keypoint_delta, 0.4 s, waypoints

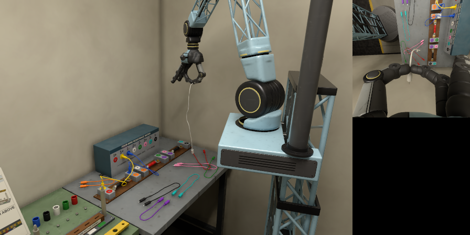R 92 305 1480, 2 100 -6, -76 5 65, 0, tips 0 -13 159, 30 114 166, 0 7 162, -30 118 162. Base. Camera 832, 0 32 95, 100 -1 0

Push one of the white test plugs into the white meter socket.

R485502472509501509492501496t500505496i500506495m500493496r500500500 B500500500
